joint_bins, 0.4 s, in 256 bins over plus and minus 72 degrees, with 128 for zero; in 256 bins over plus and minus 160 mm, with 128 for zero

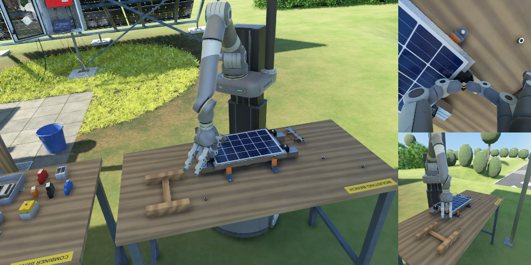R joints -17 41 -2 108 -7 36 10, 562 140 83, 0 0 -100, 100 -9 0, 8, tips 0 -18 157, 30 123 158, 0 13 159, -30 123 158. Torso joints 865. Base. Camera 1420 777 869, -67 -53 -51, -58 81 -9

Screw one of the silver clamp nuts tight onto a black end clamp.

121 128 119 128 140 129 159 0 128 134 124 128 121 133 128 119 122 128 121 133 128 128 128 128
